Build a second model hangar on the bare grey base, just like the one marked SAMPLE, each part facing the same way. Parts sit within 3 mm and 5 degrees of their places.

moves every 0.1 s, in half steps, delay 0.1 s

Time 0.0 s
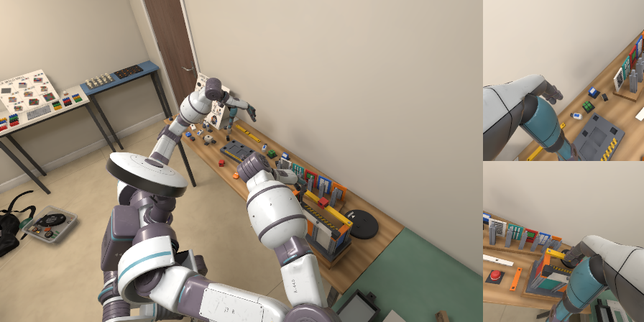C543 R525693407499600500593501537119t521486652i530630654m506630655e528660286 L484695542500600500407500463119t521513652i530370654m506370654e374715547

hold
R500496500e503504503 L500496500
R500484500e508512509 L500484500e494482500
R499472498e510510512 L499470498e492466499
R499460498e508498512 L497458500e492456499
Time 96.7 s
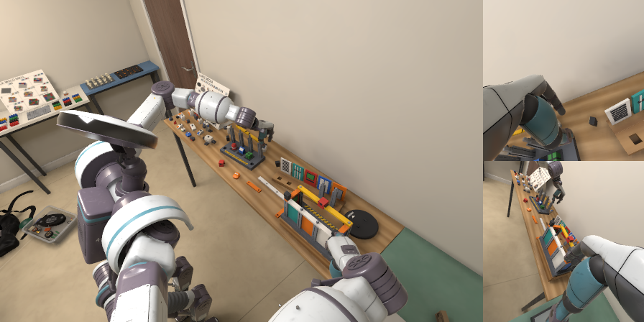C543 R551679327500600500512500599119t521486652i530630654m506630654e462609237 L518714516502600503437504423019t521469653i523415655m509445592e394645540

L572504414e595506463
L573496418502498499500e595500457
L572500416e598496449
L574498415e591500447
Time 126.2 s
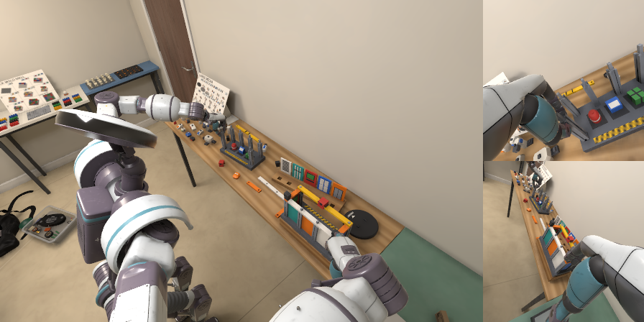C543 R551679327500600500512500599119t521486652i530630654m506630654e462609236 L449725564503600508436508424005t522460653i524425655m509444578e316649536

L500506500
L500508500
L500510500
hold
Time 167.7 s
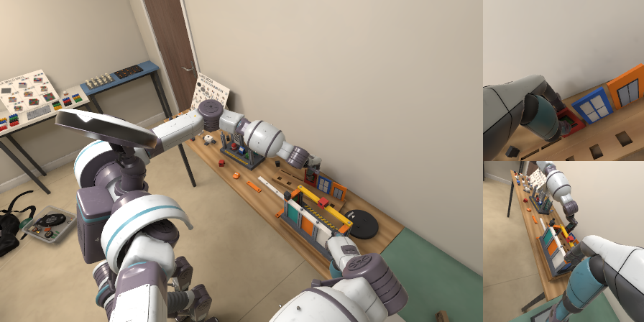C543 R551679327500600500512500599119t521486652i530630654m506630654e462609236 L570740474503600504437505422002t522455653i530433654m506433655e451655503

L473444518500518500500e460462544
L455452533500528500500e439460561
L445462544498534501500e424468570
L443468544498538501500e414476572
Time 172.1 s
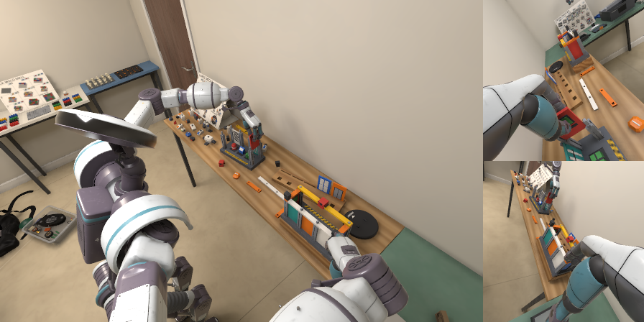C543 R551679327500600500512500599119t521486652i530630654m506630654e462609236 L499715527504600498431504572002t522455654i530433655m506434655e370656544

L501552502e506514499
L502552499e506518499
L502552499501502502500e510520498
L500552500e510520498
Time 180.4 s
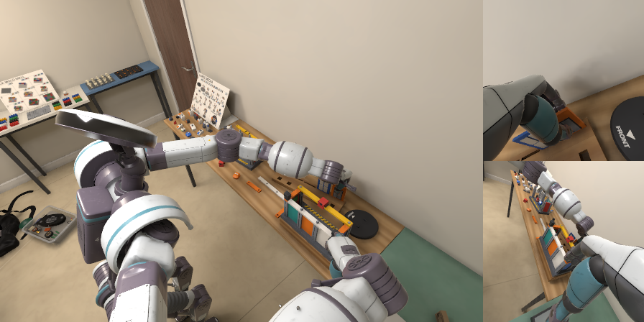C543 R551679327500600500512500599119t521486652i530630654m506630654e462609236 L598741450501600505437504422022t521463654i530421654m506421655e472673465

Lt500495500i500503500m500504500
Lt500494500i500505500m500505500
Lt500494500m500505500
Lt500494500i500505500m500505500
Lt500495500i500505500m500505500
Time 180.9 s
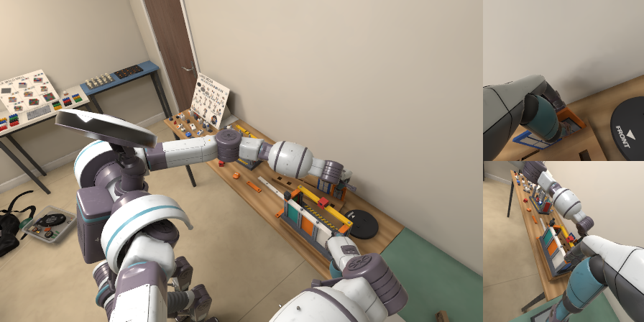C543 R551679327500600500512500599119t521486652i530630654m506630654e462609236 L598741450501600505437504422009t522456654i530427655m506427655e472673465

Lt500495500i500505500m500505500
Li500505500m500502500
Lt500498499i500502500
Lt500494498i500502499m500502499
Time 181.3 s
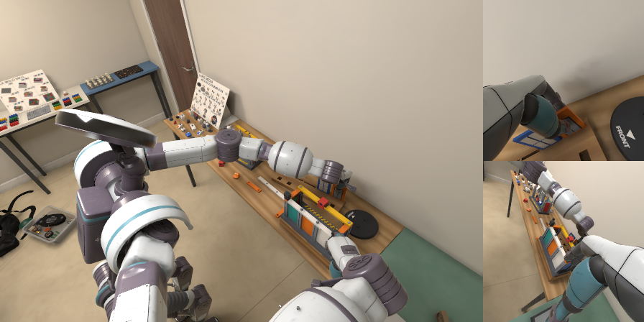C543 R551679327500600500512500599119t521486652i530630654m506630654e462609236 L598741450501600505437504422003t522454654i530431655m506430655e472673465

Lt501491497i500504498m500503498
Lt501489496i500506497m500504498
hold
L500486500
L500460500
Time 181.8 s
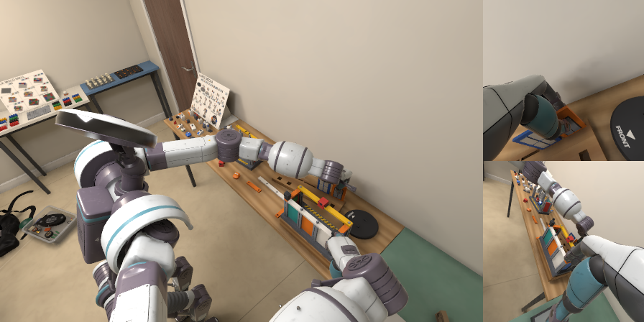C543 R551679327500600500512500599119t521486652i530630654m506630654e462609236 L598741450501600505437504422002t522453653i530431654m506430655e472673465

L500434500
L500424500e499456513
L498422501e499452513
L495418504e496454517
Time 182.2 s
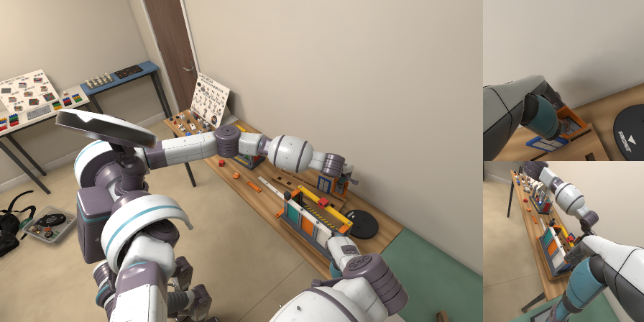C543 R551679327500600500512500599119t521486652i530630654m506630654e462609236 L598729450502600505437505422002t522453653i530431654m506430655e472667467

L489418509e494456522
L480418520e484458538
L464426533e475462557
L447440549e462470578
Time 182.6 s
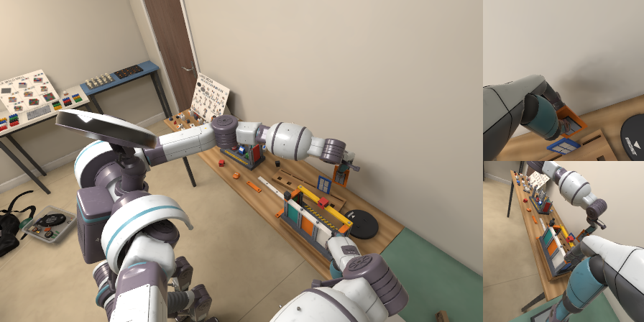C543 R551679327500600500512500599119t521486652i530630654m506630654e462609236 L595710452502600505437505422002t522452653i530431654m506430655e469656476

L436454563500502500500e450478591
L425474574e442488597
L421488578e435494596
L419498579e431500591
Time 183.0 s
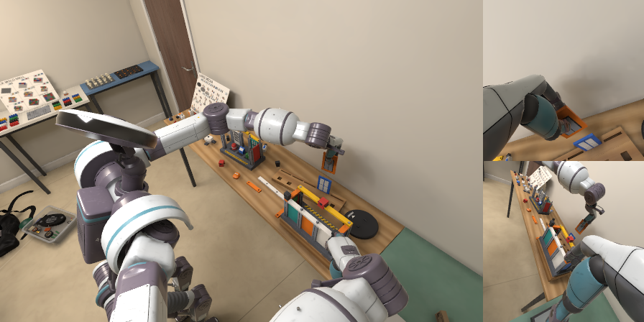C543 R551679327500600500512500599119t521486652i530630654m506630654e462609236 L583701464503600505437506423002t522452653i530431654m506430655e460652492

L418500577e426502587
L417500580497502503500e421502585
L417500580e417502580
L417498580499500503500e417500571
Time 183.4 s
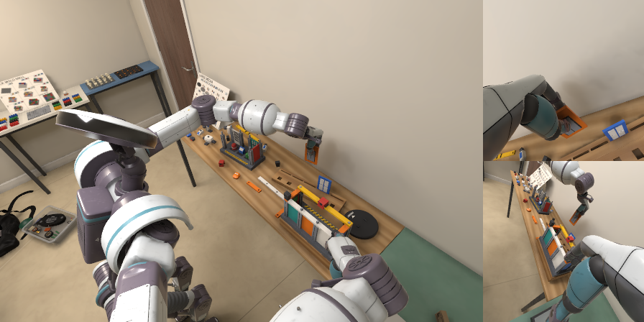C543 R551679327500600500512500599119t521486652i530630654m506630654e462609236 L566701480503600505436506423002t522452653i530431654m506430655e444652511

L417496580e415500565
L417498580e413500560
L418500577499502503500e409502557
L419498579e407500552
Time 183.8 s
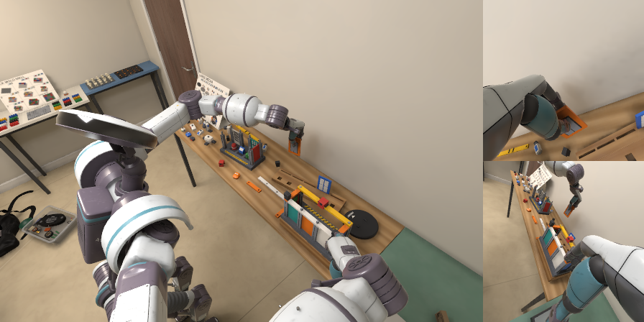C543 R551679327500600500512500599119t521486652i530630654m506630654e462609236 L546700500502600505436505423002t522452653i530431654m506430655e420652529

L419502579e407502547
L419494579e405498543
L418498577e403502538
L418494577e401500532
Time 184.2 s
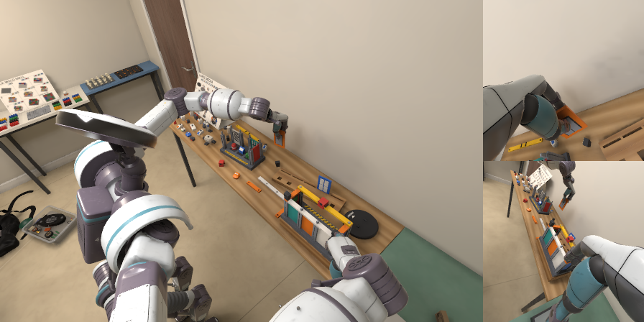C543 R551679327500600500512500599119t521486652i530630654m506630654e462609236 L531700514502600505435505424002t522452653i530431654m506430655e405653536

L420494576e403498527
L418504577499502503500e401504523
L421496578e401502519
L419494579e403500514
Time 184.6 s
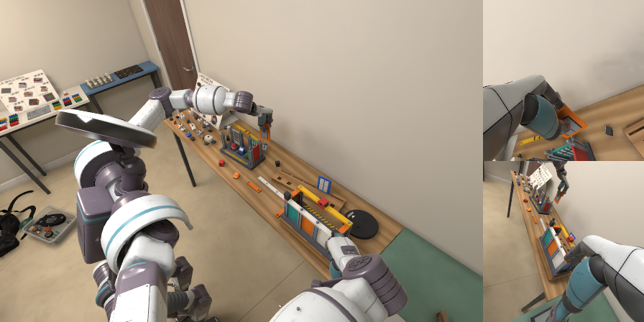C543 R551679327500600500512500599119t521486652i530630654m506630654e462609236 L511699533502600505434505425002t522452653i530431654m506430655e378653543

L418496577e404500509
L420494576e408498505
L426504571e416504502
L437522560e428510499
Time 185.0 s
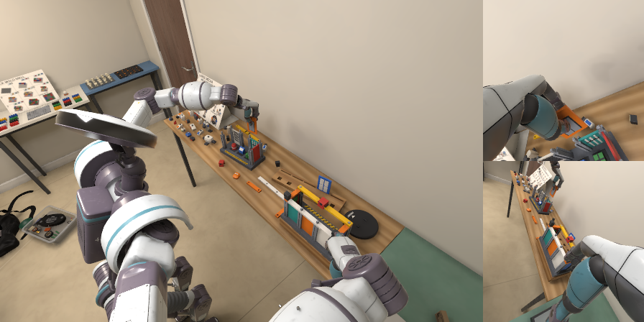C543 R551679327500600500512500599119t521486652i530630654m506630654e462609236 L494698550501600505434505425002t522452653i530431654m506430655e358653545

L457536543500502500500e451512497
L482548519
L497542503
hold
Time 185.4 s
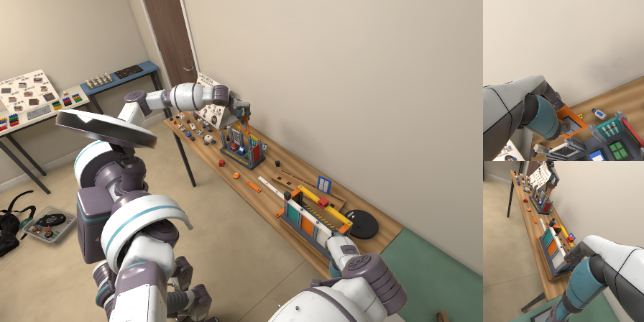C543 R551679327500600500512500599119t521486652i530630654m506630654e462609236 L486706557501600504434504425002t522452653i530431654m506430655e351657544

hold
hold
hold
hold
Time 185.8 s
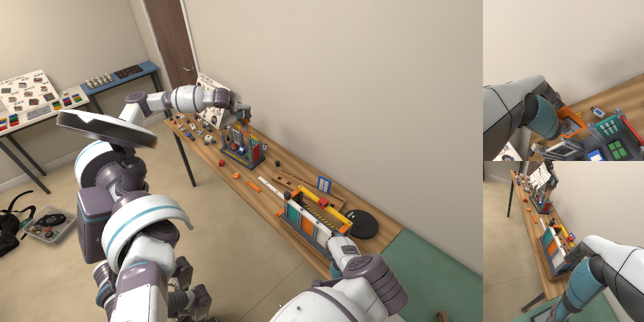C543 R551679327500600500512500599119t521486652i530630654m506630654e462609237 L486707557501600505434504425002t522452653i530431654m506430655e351657544

L497508499504504498500
L494514496505508496500
L492514497503506497500
L497510499t500491498m500505498
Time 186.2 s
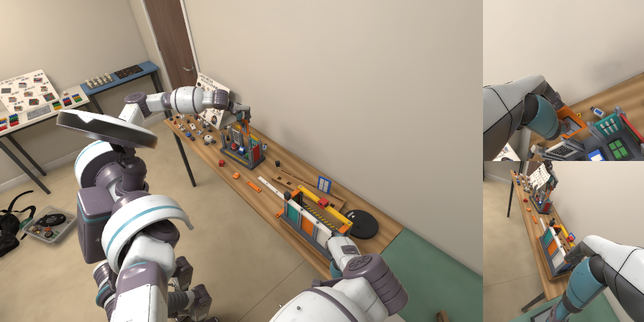C543 R551679327500600500512500599119t521486652i530630654m506630654e462609237 L485709557503600507431507428002t522452653i530431654m506430655e349658544

L500512500
L502516499
L502512499
hold
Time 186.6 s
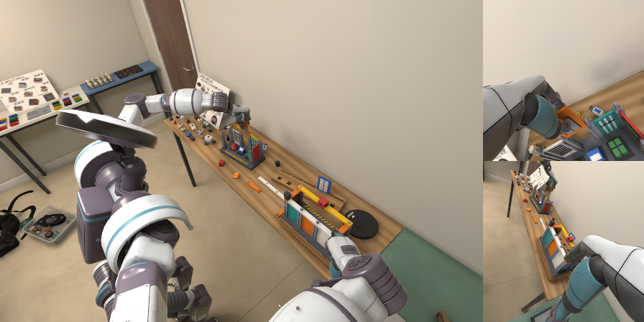C543 R551679327500600500512500599119t521486652i530630654m506630654e462609236 L485712557504600507431507428002t522453654i530431654m506431654e349659544

hold
hold
L500520500
L500542500
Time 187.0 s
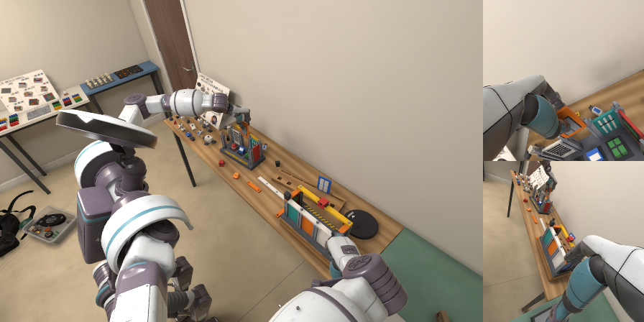C543 R551679327500600500512500599119t521486652i530630654m506630654e462609236 L485713557504600507431508428002t522453654i530431654m506431654e349660544

L500554500499502503500e506512499
L503552501e506512499
L503550501e506512499
L500554500498502501500
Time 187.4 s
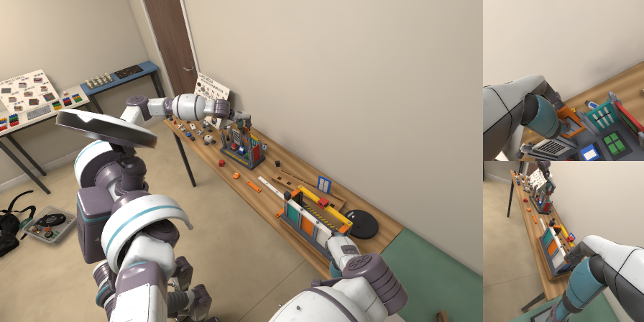C543 R551679327500600500512500599119t521486652i530630654m506630654e462609236 L486724557502600506430506429002t522453654i530431654m506431654e350662544

L500550500
L500552500
L500544500500500500500
L500532500
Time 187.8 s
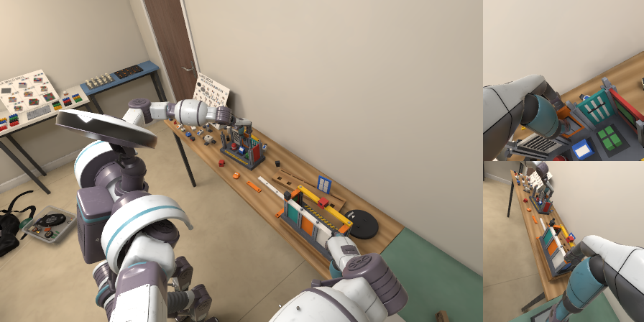C543 R551679327500600500512500599119t521486652i530630654m506630654e462609236 L486736557502600505430505429002t522453654i530431654m506431654e351667543

L500516500
hold
hold
L500502500t500493498i500504499m500503499
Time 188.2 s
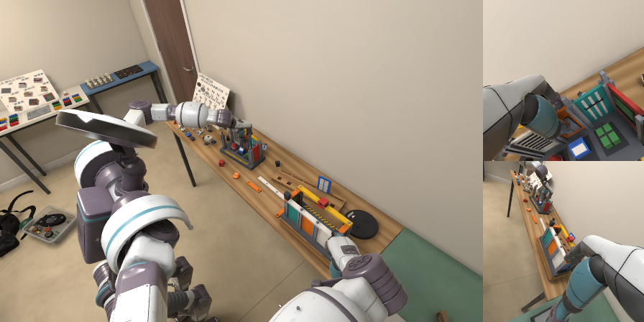C543 R551679327500600500512500599119t521486652i530630654m506630654e462609236 L486738557502600506430505429002t522453654i530430654m506431655e351668543

Lt500497499i500502499m500501499
Lt500501500i500499500m500499500
hold
Lt500501500i500499500m500499500
Lt500501500i500499500m500499500
Lt500503500i500497500m500497500
Lt500508500i500493500m500494500
Lt500508499i500492500m500492500
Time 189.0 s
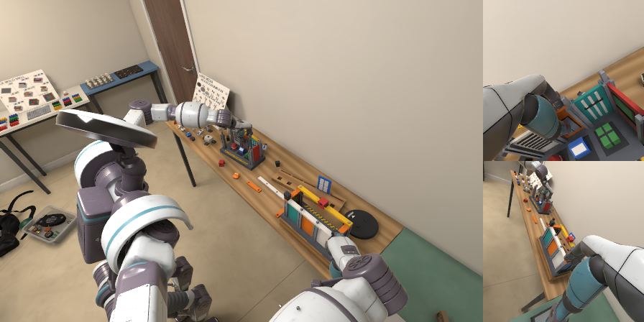C543 R551679327500600500512500599119t521486652i530630654m506630654e462609236 L486738557502600506430505429007t521456654i530428654m506428655e351668543

hold
Li500498500m500497500
Lt500501500
L500496500
